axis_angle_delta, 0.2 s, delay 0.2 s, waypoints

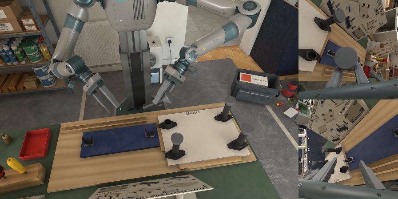R 605 -145 1064, 52 55 -66, -40 -52 -75, 76. L 625 67 1087, 41 -62 -67, 39 -55 74, 30. Base. Camera 1227 -32 1749, -68 7 -73, 13 99 -3

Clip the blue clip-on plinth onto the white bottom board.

right position: -0.2 -4.7 -3.5; rotation: -0.89 -0.39 0.22 19.3
left position: 0.1 1.6 -1.6; rotation: 0.85 -0.37 -0.38 19.2; gripper: 0.0
base: 0.0 0.0 0.0
